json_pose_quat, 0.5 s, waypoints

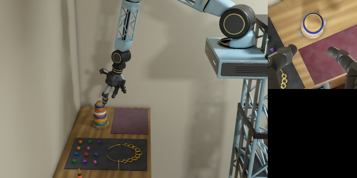R 669 -299 191, 26 -13 -96, -44 -90 0, 68, tips 0 -47 176, 30 122 159, 0 45 178, -30 122 160. Camera 472 1618 1059, 3 -92 -39, -100 -3 0
{"arm": {"position": [0.669, -0.299, 0.191], "rotation": [0.034, 0.963, -0.225, 0.144], "gripper": 0.068, "thumb": [0.000, -0.047, 0.176], "index": [0.030, 0.122, 0.159], "middle": [0.000, 0.045, 0.178], "ring": [-0.030, 0.122, 0.160]}}

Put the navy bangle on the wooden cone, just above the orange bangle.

{"arm": {"position": [0.619, -0.274, 0.220], "rotation": [0.057, 0.943, -0.220, 0.244], "index": [0.030, 0.125, 0.156], "ring": [-0.030, 0.126, 0.156]}}
